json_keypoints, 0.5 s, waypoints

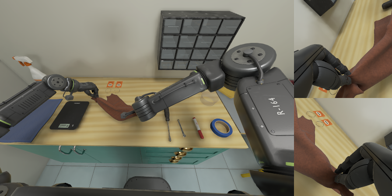R 449 55 1047, 11 3 -99, 97 19 11, 0, tips 12 34 104, 18 43 106, 4 42 105, -11 38 102, -23 40 92. L 535 318 1047, 9 -8 -99, -70 71 -12, 0, tips 12 -34 105, 18 -44 106, 2 -40 105, -11 -38 103, -24 -40 92. Base. Head 2 49. Camera 131 5 1500, 66 2 -75, 3 -100 0
{"right": {"points": [435.5, 51.4, 1166.2, 439.0, 52.6, 1045.9, 458.5, 56.4, 1048.1], "thumb": [12.1, 33.6, 104.3], "index": [18.3, 42.9, 105.7], "middle": [3.5, 42.4, 104.5], "ring": [-10.6, 38.5, 102.2], "little": [-22.9, 39.6, 91.6]}, "left": {"points": [524.7, 327.4, 1165.9, 528.1, 324.7, 1045.6, 542.1, 310.5, 1048.0], "thumb": [12.2, -34.1, 104.8], "index": [17.9, -44.2, 106.1], "middle": [1.7, -40.3, 105.1], "ring": [-10.8, -38.5, 102.6], "little": [-23.6, -40.0, 92.0]}, "base": [0.0, 0.0, 0.000], "head": [0.031, 0.849]}

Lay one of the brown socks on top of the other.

{"right": {"points": [521.0, 25.8, 1072.9, 520.0, 26.1, 952.5, 539.6, 29.9, 954.0], "thumb": [18.0, 67.2, 84.2], "index": [15.5, 22.3, 95.0], "middle": [4.1, 34.0, 100.0], "ring": [-10.6, 38.9, 102.1], "little": [-22.8, 39.6, 91.6]}, "left": {"points": [615.6, 298.0, 1073.2, 614.9, 298.2, 952.8, 628.9, 284.0, 954.3], "thumb": [17.6, -70.3, 83.1], "index": [15.7, -22.3, 94.9], "middle": [4.7, -31.4, 100.1], "ring": [-10.8, -38.4, 102.6], "little": [-23.5, -40.0, 92.0]}}
